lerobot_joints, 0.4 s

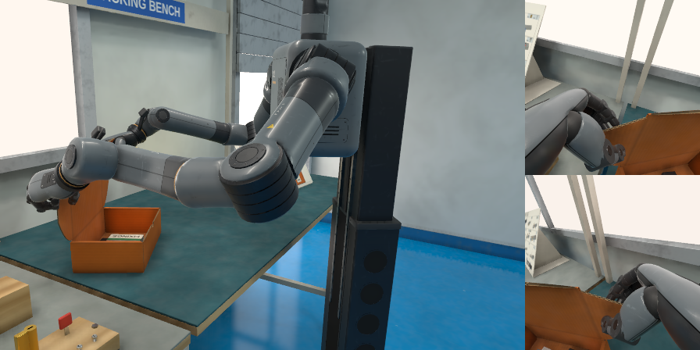R joints 7 44 -8 110 62 -52 40, 597 -232 1015, 8 70 -71, 99 -11 0, 19, tips 17 31 122, 25 66 124, 6 67 123, -13 40 65. L joints 30 56 -46 110 46 -33 76, 610 87 1015, 3 -71 -70, -100 -4 0, 27, tips 17 -26 123, 26 -70 125, 6 -69 124, -13 -40 67. Torso joints 749. Base. Camera 276 970 1299, -12 -96 -24, -99 11 4
{"right_j1.pos": 6.6, "right_j2.pos": 43.9, "right_j3.pos": -7.6, "right_j4.pos": 110.3, "right_j5.pos": 61.8, "right_j6.pos": -51.7, "right_j7.pos": 40.5, "right_grip.pos": 20, "right_thumb_x.pos": 17.4, "right_thumb_y.pos": 31.1, "right_thumb_z.pos": 121.8, "right_index_x.pos": 25.3, "right_index_y.pos": 66.3, "right_index_z.pos": 123.9, "right_middle_x.pos": 5.6, "right_middle_y.pos": 67.2, "right_middle_z.pos": 123.4, "right_ring_x.pos": -13.2, "right_ring_y.pos": 40.4, "right_ring_z.pos": 65.1, "left_j1.pos": 29.6, "left_j2.pos": 56.2, "left_j3.pos": -46.3, "left_j4.pos": 110.3, "left_j5.pos": 45.6, "left_j6.pos": -32.6, "left_j7.pos": 75.9, "left_grip.pos": 28, "left_thumb_x.pos": 16.7, "left_thumb_y.pos": -26.0, "left_thumb_z.pos": 123.1, "left_index_x.pos": 25.6, "left_index_y.pos": -69.8, "left_index_z.pos": 124.7, "left_middle_x.pos": 5.6, "left_middle_y.pos": -68.6, "left_middle_z.pos": 124.4, "left_ring_x.pos": -13.1, "left_ring_y.pos": -40.1, "left_ring_z.pos": 66.5, "t1.pos": 748.9, "forward.pos": 0.0, "left.pos": 0.0, "turn_left.pos": 0.0}

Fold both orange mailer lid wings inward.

{"right_j1.pos": 6.6, "right_j2.pos": 43.9, "right_j3.pos": -7.5, "right_j4.pos": 110.3, "right_j5.pos": 61.9, "right_j6.pos": -51.7, "right_j7.pos": 40.4, "right_grip.pos": 17, "right_thumb_x.pos": 17.2, "right_thumb_y.pos": 30.1, "right_thumb_z.pos": 123.9, "right_index_x.pos": 25.2, "right_index_y.pos": 62.8, "right_index_z.pos": 124.9, "right_middle_x.pos": 5.6, "right_middle_y.pos": 63.9, "right_middle_z.pos": 124.4, "right_ring_x.pos": -13.2, "right_ring_y.pos": 40.4, "right_ring_z.pos": 67.2, "left_j1.pos": 29.5, "left_j2.pos": 56.2, "left_j3.pos": -46.2, "left_j4.pos": 110.4, "left_j5.pos": 45.5, "left_j6.pos": -32.6, "left_j7.pos": 76.0, "left_grip.pos": 19, "left_thumb_x.pos": 16.9, "left_thumb_y.pos": -29.6, "left_thumb_z.pos": 123.5, "left_index_x.pos": 24.6, "left_index_y.pos": -63.9, "left_index_z.pos": 124.8, "left_middle_x.pos": 5.6, "left_middle_y.pos": -64.4, "left_middle_z.pos": 124.5, "left_ring_x.pos": -13.1, "left_ring_y.pos": -39.9, "left_ring_z.pos": 67.3, "t1.pos": 748.8, "forward.pos": 0.0, "left.pos": 0.0, "turn_left.pos": 0.0}
